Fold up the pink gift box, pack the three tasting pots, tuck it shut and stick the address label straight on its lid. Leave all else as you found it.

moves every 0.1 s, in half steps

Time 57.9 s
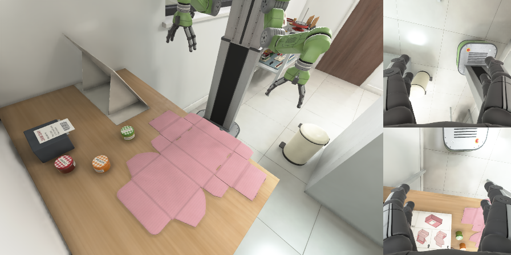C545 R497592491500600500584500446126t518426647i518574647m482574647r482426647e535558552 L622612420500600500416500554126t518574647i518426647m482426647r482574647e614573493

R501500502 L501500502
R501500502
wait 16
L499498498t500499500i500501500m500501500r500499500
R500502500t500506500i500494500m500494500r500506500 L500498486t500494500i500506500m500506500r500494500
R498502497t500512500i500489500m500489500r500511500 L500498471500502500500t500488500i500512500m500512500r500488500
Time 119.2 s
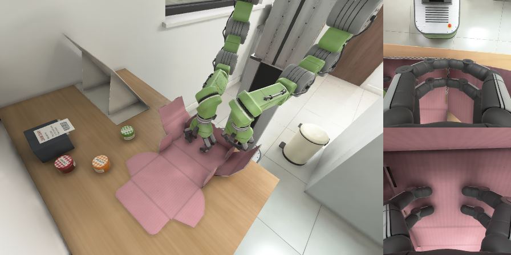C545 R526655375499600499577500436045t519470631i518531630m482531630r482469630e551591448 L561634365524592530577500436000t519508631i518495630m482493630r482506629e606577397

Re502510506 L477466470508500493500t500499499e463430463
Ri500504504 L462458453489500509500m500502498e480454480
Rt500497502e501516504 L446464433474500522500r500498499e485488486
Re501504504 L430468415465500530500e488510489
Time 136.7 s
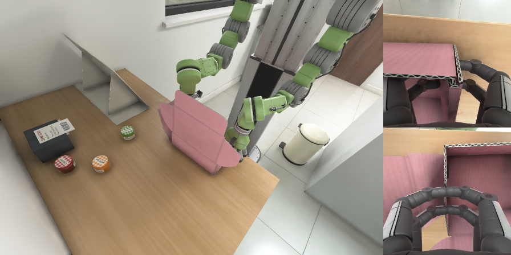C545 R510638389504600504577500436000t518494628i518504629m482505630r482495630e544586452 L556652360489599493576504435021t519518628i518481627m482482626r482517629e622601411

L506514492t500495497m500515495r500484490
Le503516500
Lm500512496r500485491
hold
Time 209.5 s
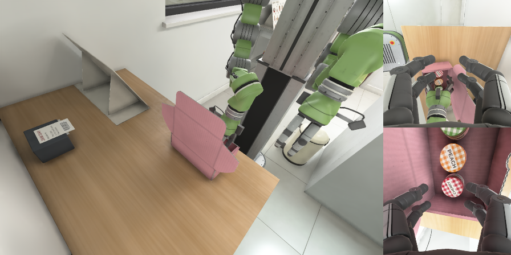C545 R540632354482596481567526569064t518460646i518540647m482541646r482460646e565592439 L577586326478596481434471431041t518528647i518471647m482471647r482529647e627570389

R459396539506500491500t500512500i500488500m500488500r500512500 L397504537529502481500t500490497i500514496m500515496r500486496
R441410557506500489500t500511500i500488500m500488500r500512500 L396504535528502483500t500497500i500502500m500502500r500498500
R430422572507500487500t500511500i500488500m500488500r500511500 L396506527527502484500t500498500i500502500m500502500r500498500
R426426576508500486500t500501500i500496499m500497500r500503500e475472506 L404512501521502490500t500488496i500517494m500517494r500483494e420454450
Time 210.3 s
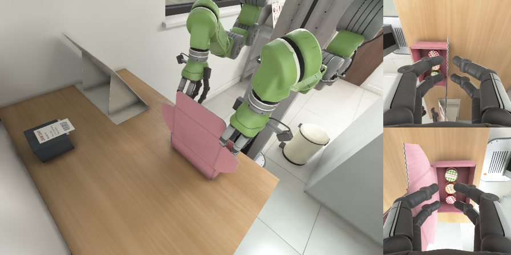C545 R513597379500599489570508571024t518479646i518519646m482520646r482480646e550569445 L541591327495599509430503429014t518516645i518485644m482486645r482514644e599552372

R420430556508500486500t500501500i500499500m500498500r500502500 L500500494
R418462509507500490500t500505499i500493498m500492498r500508498 L503500500i500497501r500503501
R420500461504500493500t500495502i500509503m500508503r500492503
R436518446
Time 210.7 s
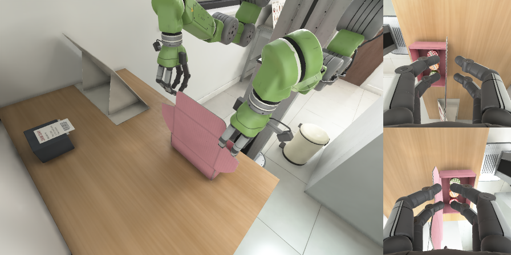C545 R494590380510599494570498572017t518482645i518515645m482516645r482484645e538554440 L541592327493599508430501429025t518521647i518479646m482480646r482521646e599553371

R457516455
R483508478
hold
hold
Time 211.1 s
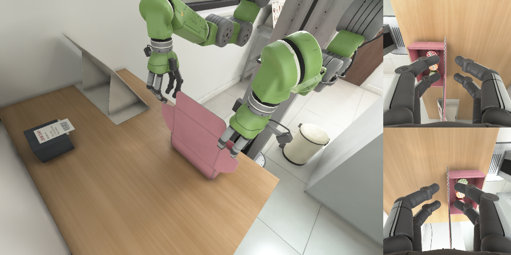C545 R490591376509599494570498572025t518479646i518520646m482520647r482479647e532554435 L540592326493599508430501429026t518521647i518479646m482480646r482521646e599553371

hold
hold
hold
R500504497
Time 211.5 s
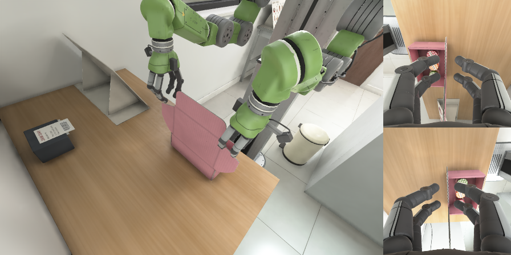C545 R490592376509599494570498572025t518479646i518520646m482520647r482479647e533555435 L541592326493599508430501429026t518521647i518479646m482480646r482521646e599553371

R501502499 L501500499
hold
R503498503
hold
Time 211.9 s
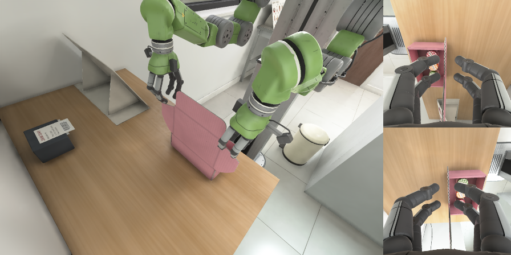C545 R490592375509599494570499572025t518479646i518520646m482520647r482479647e533555435 L540592326493599508430501429026t518521647i518479646m482480646r482521646e599554371

hold
R504512504499500501500 L504512507
R506530508e507522507 L507530510499498501500e507522510
R506550508500500503500e510526510 L507550510e511532511
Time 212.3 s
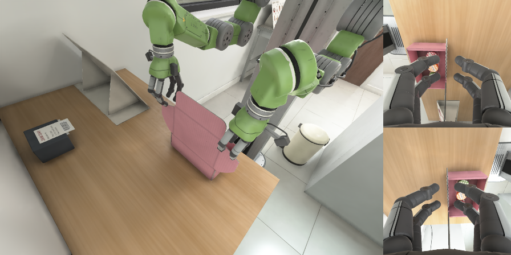C545 R490597376508599493570499572025t518479646i518520646m482520647r482479647e533558436 L541596327493599508430501428026t518521647i518479646m482480646r482521646e600556372

R504558504e504512504 L506560506e507542507
R504556501 L503556503499500501500
R501540501t500502500i500498500m500497500r500503500 L501540501t500497500i500502500m500502500r500498500
R501522501t500504500i500496500m500495500r500505500 L501522501t500495500i500505500m500504500r500495500
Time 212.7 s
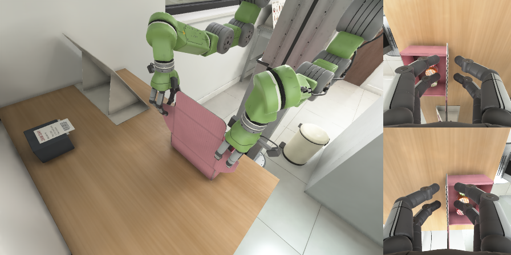C545 R491606376507600493570500572024t518480646i518520646m482520647r482480647e535562438 L541606327492599507430500428025t518520647i518479646m482480646r482521646e601564373

Ri500496500m500495500r500505500 Lt500495500m500504500
Rt500504500i500496500m500495500r500505500e496516499 Lt500495500i500505500m500504500r500495500
Rt500504500i500496500m500495500r500505500 Lt500495500i500505500m500504500r500495500
Rt500504500i500496500m500495500r500505500 Lt500495500i500505500m500504500r500495500
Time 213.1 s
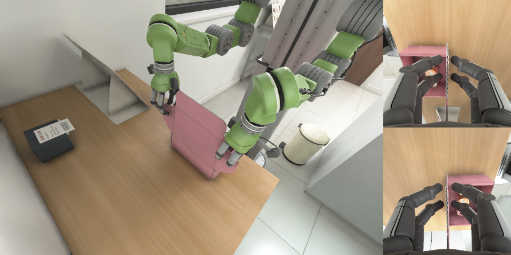C545 R491607376507600493570500572014t518485646i518515646m482514647r482486647e535564438 L541607327492599507430500428012t518513647i518485647m482485646r482515647e601564374

Rt500504500i500496500m500495500r500505500 Lt500495500i500505500m500504500r500495500
Rt500504500i500496500m500495500r500505500 Lt500495500i500505500m500504500r500495500
Rt500504500i500495500m500495500r500505500 Lt500495500i500505500m500504500r500495500
Rt500504500i500495500m500495500r500505500 Lt500495500i500505500m500504500r500495500
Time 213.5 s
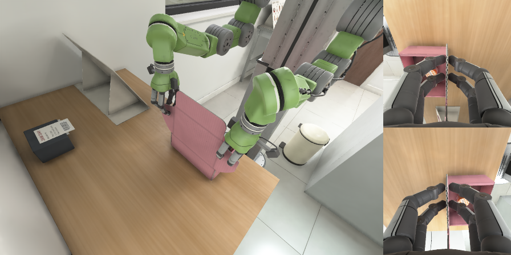C545 R491607376507600493570500572003t518491646i518510646m482509647r482492647e535564438 L541607327492599507430500428001t518507647i518491647m482490646r482509647e601564374

Rt500504501i500495500m500499500r500505500 Lt500500499i500501500m500505500r500495500
Rt500504500i500495500m500500499r500500499 Lt500501499i500500499m500505500r500500499
Rt500504498i500493497m500490496r500509496 Lt500493497i500509496m500506497r500493496
Rt500511493i500481490m500477489r500521489 Lt500484494i500521490m500517491r500481490
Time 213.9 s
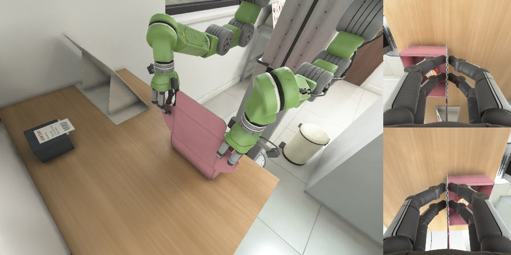C545 R491607376507600493570500572000t518492647i518507647m482508647r482493647e535564438 L541607327492599507430500428000t518507646i518492646m482492647r482507646e601564374

Rt500519488i500471481m500468481r500531481 Lt500477488i500530483m500527483r500470482
Rt500520488i500471481m500468480r500532480 Lt500477487i500532481m500529482r500469481
R503498503 L503498503500498500500i500532480m500529481
R506498506500510500500 L506498506500488500500
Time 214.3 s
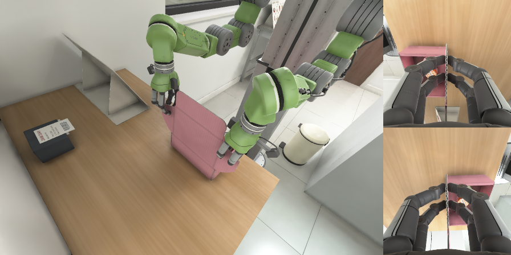C545 R491608376507599493570500571000t518493646i518506646m482507647r482494646e535564438 L541607327492599507431500427000t518505646i518492646m482493646r482505646e601564374

R509496508500524500500 L509498508500476500500r500471482
R513496510499544501500 L510498513500458500500
R519498513499560501500 L512498520500440500500
R523498514500572500500 L512498525500428500500
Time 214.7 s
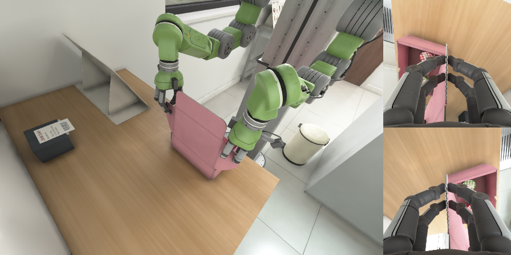C545 R493608378504599491588501548000t518493646i518506646m482507647r482494646e538568440 L543607329491600504455500411000t518505646i518492646m482493646r482505646e604568376

R526498511500578500500 L510498527500422500500
R528498505500580500500 L506498528501420501500
R527498501501580499500 L500500528501420501500
R527498498501578499500 L496498527500422500500e500510520
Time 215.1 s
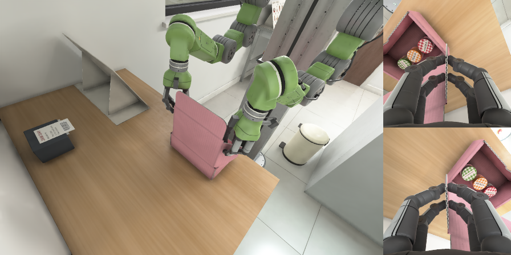C545 R498607379499599490600501493000t518493646i518506646m482507647r482494646e543574442 L544607334489599498511499401000t518505646i518492646m482493646r482506646e606575381

R525498494500576500500e517508497 L493498527500424500500
R525498494499574501500e520504500 L493498527500428503500
R524500495496568501500 L495500526499432504500e502508518
R523500497494556503500e507506499 L496500521497444506500e504510518
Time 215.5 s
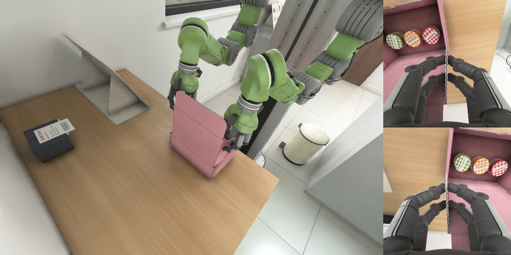C545 R503608378492599490579501439000t518493646i518506646m482507647r482494646e547576443 L542607340491599492564499423000t518505646i518492646m482493646r482506646e606576385

R520502500492542506500 L497502520494458509500
R518506507487524510500 L506506520490474513500
R520508514483512514500 L514508520485490516500
R521512521480504517500 L520514522480498520500
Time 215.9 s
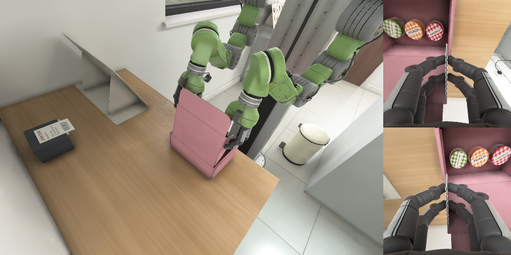C545 R507609379482597482568500427000t518493645i518506646m482507647r482494646e552583448 L544609343483597481575500434000t518505646i518492646m482493646r482506646e610583391

R523516522479500521500 L523518525478500523500
R526522525475500526500 L524524527473500524500
R527526527472500529500 L527530527471500527500
R526530525469500529500 L526534525469500531500
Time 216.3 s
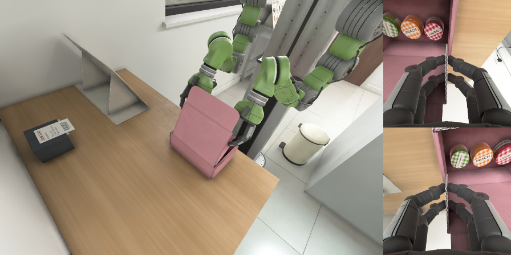C545 R511613383466588467568499427000t518493646i518506646m482507647r482494646e563596463 L548612348469588466575501434000t518505646i518492646m482493646r482505646e625596402

R524532524469500529500 L524536524469500531500
R521530521472500529500 L521536521471500527500
R519526515475500526500 L519534515475500523500
R513518510483500517500 L511526511483502517500
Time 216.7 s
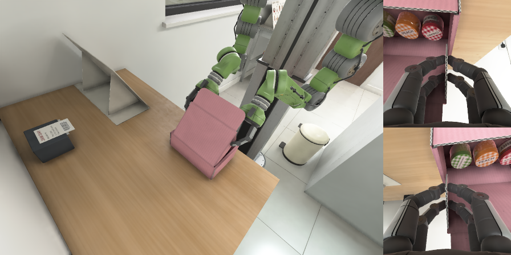C545 R515620388449570450569497427000t518493646i518506646m482507647r482494646e573603484 L552619352452570448575503434000t518505646i518492646m482493646r482505646e645604413

R506510506490498510500 L506518506489502511500
R501504501 L503510503
R500502500499500501500
hold
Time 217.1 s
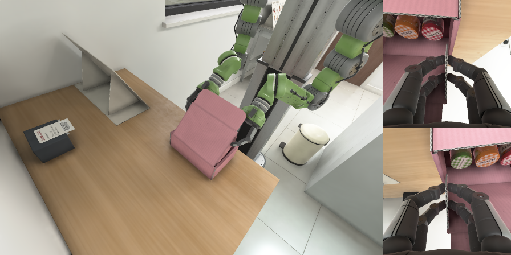C545 R515621388448567447569497428000t518493645i518506646m482507647r482494646e575604488 L552620352449567446575503433000t518505646i518492646m482493646r482505646e650604415

hold
Rt500515492i500478488m500475486r500524486
Rt500505497i500492496m500491496r500509496
Rt500499500i500501500m500501500r500499500
Rt500499500
Rt500499500i500502500m500502500r500499500
Rt500499500i500502500m500502500r500499500
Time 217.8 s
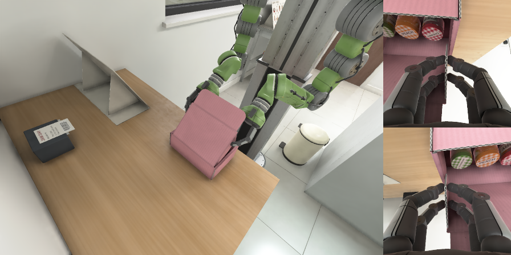C545 R515621388448567447569497428002t518490646i518508646m482509647r482491647e575604488 L552620352449567446575503433000t518505646i518492646m482493646r482505646e650605415

R503498500t500495499i500506500m500507499r500494499
Rt500491500i500509501m500509500r500489499
Rt500491500
Rm500504500r500495500 Li500531481m500530481r500472483
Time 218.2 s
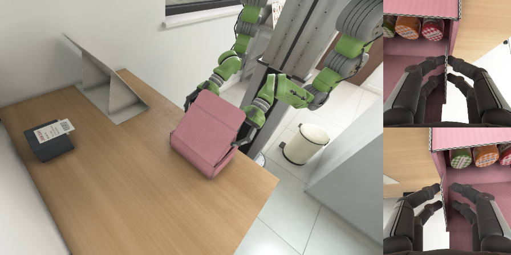C545 R515621388448567447569497428018t518481646i518515647m482517647r482482646e575604488 L552620352449567446574503433000t518505646i518492646m482493646r482505646e651605415

R501498504i500504500m500503500r500498500
R509488511t500495500i500509500m500508500r500494500
R519476521t500490500i500514500m500513500r500488500
R530458535t500485500i500517500m500517500r500484500
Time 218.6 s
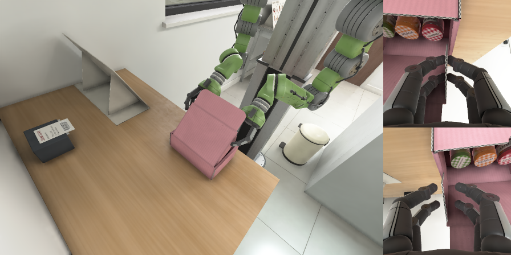C545 R517618390448567447569497428034t518474647i518524647m482524647r482476647e576603490 L552620352449567446574503433000t518505646i518492646m482493646r482505646e651605415

R530448549t500483500i500518500m500518500r500482500
R494458564t500483500i500518500m500519500r500481500
R448476567501498496500t500486500i500516500m500516500r500484500
R416490546506492489500
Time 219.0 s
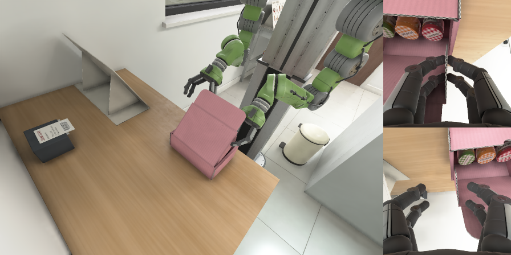C545 R518610400448567447569497428072t518455647i518543647m482543647r482457647e581601496 L552620352449567446574503433000t518505646i518492646m482493646r482505646e650605415

R400494520508488483500
R394498494511484477500r500498500
R398498476512482473500
R419500449515478467500
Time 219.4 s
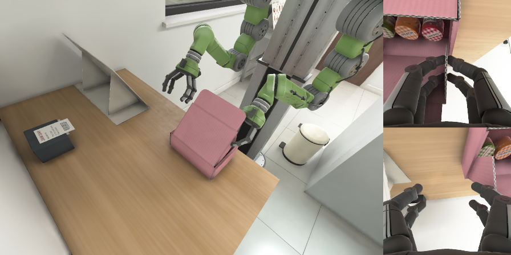C545 R497610403464577447575490435085t518450647i518550647m482550647r482450647e567600476 L552620352449567446574503433000t518505646i518492646m482493646r482505646e651605415

R447502423518476464500
R488504407519476469500
R523506402518480473500
R544510403515482476500
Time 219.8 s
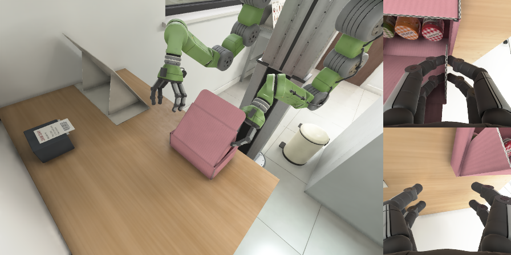C545 R491611384496589455582478448085t518450647i518550647m482550647r482449647e545590457 L552620352449567446574503433000t518505646i518492646m482493646r482505646e651604415

R550510406514484477500
R550510406512484479500
R548510405514484480500
R548510405514484477500
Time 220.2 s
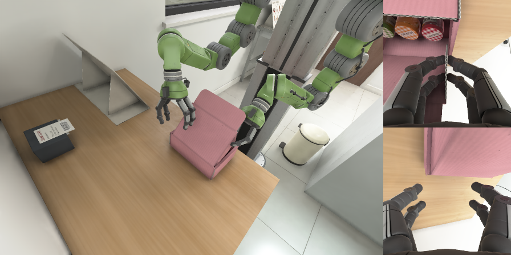C545 R501614364516593466584469455085t518450647i518550647m482551647r482449647e538581441 L552620352449567446574503433000t518505646i518492646m482493646r482505646e651605415

R547512406514484477500
R543512416513486481500
R537512433508488486500
R531530469503494491500
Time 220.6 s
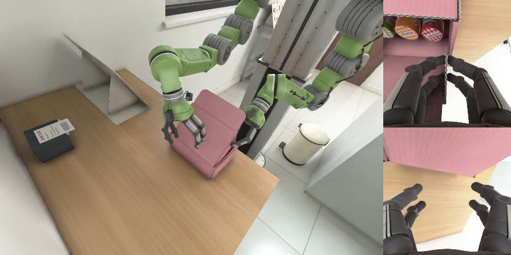C545 R509615348531592477583462460085t518450647i518550647m482551647r482449647e533567424 L552620352449567446574503433000t518505646i518492646m482493646r482505646e651604415

R523552503500498497500 Lm500531480
R519558518
R514546517
R511534514
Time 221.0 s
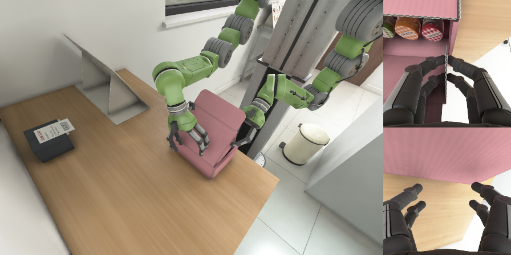C545 R514625347534591478583460462085t518450647i518551647m482551647r482449647e536572425 L552620352449567446574503433000t518505646i518492646m482493646r482505646e651605415

R510522510
R506510506
R504506504
hold
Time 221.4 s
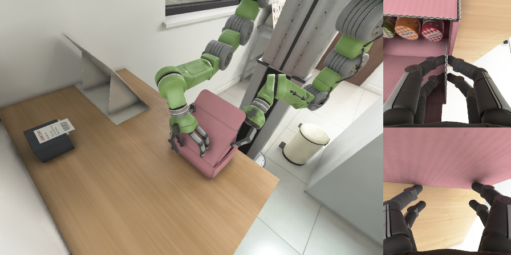C545 R515629349534591478583460462086t518449647i518551647m482551647r482449647e537574427 L552620352449567446574503433000t518505646i518492646m482493646r482505646e651604415

Rt501499500
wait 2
Lt500483491i500524487m500524486r500479489
Lt500494497i500509496m500509496r500492497
Lt500501500i500499500m500499500r500501500
Lt500501500i500499500r500501500
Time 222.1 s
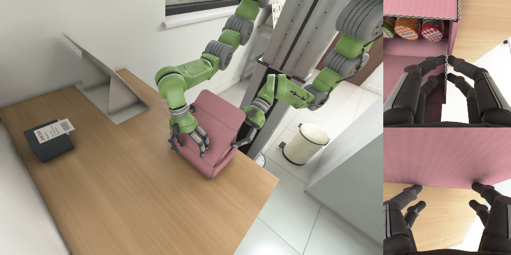C545 R515629349534591478583460462086t519449647i518551647m482551647r482449647e537574427 L552620352449567446574503433000t518507647i518491647m482491646r482507646e651604415

Lt500501500i500498500m500499500r500502500
Lt500501500i500498500m500499500r500502500
Ri500500499 Lt500506500i500495500m500495500r500506500
Lt500511499i500492500m500490500r500510500
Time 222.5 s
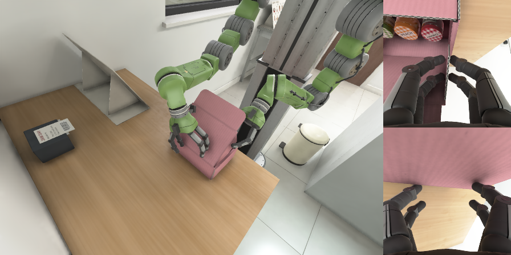C545 R515629349534591478583460462086t519449647i518551646m482551647r482449647e537574427 L552621352449567446574503433008t518512647i518488647m482488646r482511646e651605415

Lt500511499m500492500
Lt500505499m500496500
Ri500499501 L503496503t500501500i500497500m500499500r500503500
Rt499500500 L513484513t500501500i500496500m500497500r500504500
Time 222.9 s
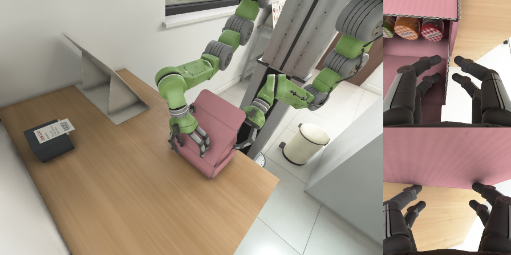C545 R515629349534591478583460462087t519449647i518552646m482551647r482449647e537575427 L552620352449567446574503433022t518519646i518482647m482481646r482518646e651605415

L527470524i500497500
L550454526m500498500
L568444519499502499500
Rt501500500 L572444509496514487500
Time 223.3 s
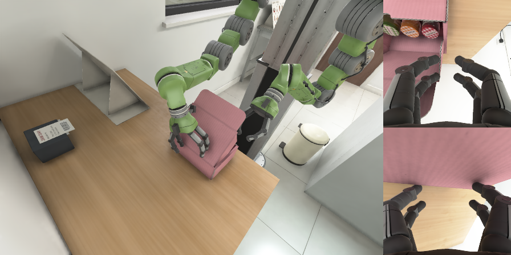C545 R515629349534591478583460461087t518449647i518552646m482551647r482449647e537575427 L562612356449567446574503433025t518521646i518479647m482479646r482521646e658602418

L564446506491530475500
L536444529485544463500
Ri500499501 L509442556482552455500
L495442571481556454500
